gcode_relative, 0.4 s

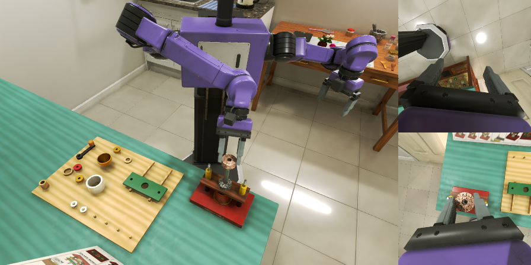R 550 -1 1040, 50 -8 -86, -17 -99 0, 42. L 290 409 1051, 0 0 -100, 87 50 0, 94. Base. Camera 978 -98 1553, -72 1 -69, 0 100 2

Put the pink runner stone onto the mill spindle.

T1 G91 G1 X0.3 Y0.2 Z-8.7 A0.0 B0.0 C0.0 S32.2
